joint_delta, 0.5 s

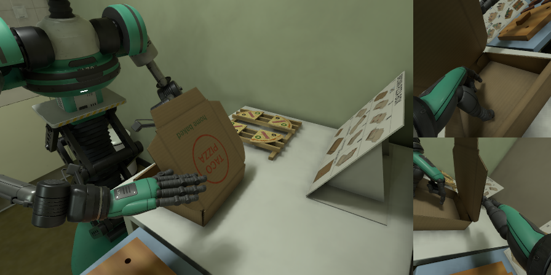R joints 54 36 -45 69 112 -52 -67, 620 -119 901, 19 46 -87, 38 78 50, 30, tips 58 102 75, 26 141 100, 5 154 102, -17 142 101, -40 124 84. L joints 17 25 -38 116 -1 -61 36, 496 53 831, 28 -8 -96, -93 23 -29, 54, tips 14 3 123, 15 -89 126, 7 -43 74, -10 -40 66, -22 -40 59. Torso joints 259. Base. Camera 968 -350 1317, -60 62 -50, 74 67 -4

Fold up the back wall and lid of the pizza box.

R581356462243429582495499t499501499i500503496m500500499r500503496l500501499 L486500496488477527511499t504499499i499499500m500500500r500500500l500500500 B500500500
